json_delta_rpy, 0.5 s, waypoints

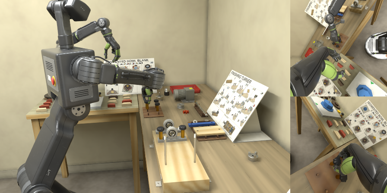R 522 110 898, 0 0 -100, 2 100 0, 14, tips 15 27 124, 15 67 125, 6 44 69, -10 40 61, -21 40 55. L 380 299 1172, -21 27 -94, -58 74 34, 40, tips 15 -19 124, 23 -75 126, 6 -74 125, -10 -41 66, -21 -39 60. Base. Camera -330 -1181 1407, 52 80 -29, 83 -56 -5

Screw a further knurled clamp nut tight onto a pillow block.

{"right": {"position": {"x": -11.3, "y": -47.9, "z": 70.6}, "rotation": {"roll": -0.2, "pitch": -0.1, "yaw": 4.1}, "grip": 0.00, "thumb": {"thumb_x": 1.0, "thumb_y": 9.1, "thumb_z": -2.0}, "index": {"index_x": 1.1, "index_y": -9.4, "index_z": -2.2}, "middle": {"middle_x": 0.0, "middle_y": 0.0, "middle_z": -4.4}, "ring": {"ring_x": 0.0, "ring_y": 0.5, "ring_z": -3.4}, "little": {"little_x": -0.6, "little_y": 1.3, "little_z": -3.4}}, "left": {"position": {"x": 0.1, "y": 0.2, "z": -0.1}, "rotation": {"roll": -0.1, "pitch": 0.0, "yaw": 0.0}, "thumb": {"thumb_x": -0.8, "thumb_y": 0.3, "thumb_z": 0.1}, "ring": {"ring_x": 0.0, "ring_y": -0.2, "ring_z": -0.5}, "little": {"little_x": 0.2, "little_y": 0.0, "little_z": 0.0}}, "base": {"forward": 0.1, "left": 0.1, "turn_left": 0.0}}
